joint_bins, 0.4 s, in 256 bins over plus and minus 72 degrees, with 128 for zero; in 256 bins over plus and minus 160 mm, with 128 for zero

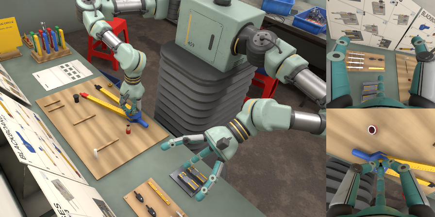R joints 93 23 -111 121 -123 85 -17, 378 -67 864, 0 0 -100, 2 -100 0, 8, tips 0 -12 147, 11 6 147, -10 6 147. L joints 58 82 -57 129 -139 54 -4, 517 341 1039, 78 -25 -57, 32 -63 71, 142, tips 0 82 147, 71 -41 147, -71 -41 147. Torso joints 362. Base. Camera 855 556 1586, -54 -51 -67, -74 66 10

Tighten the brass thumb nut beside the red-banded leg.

119 131 138 128 119 141 188 14 128 128 128 128 128 128 128 128 128 128 128 128 128 128 128 128 255 128 128 128 128 128 128 128 128 128 128 128 128 128
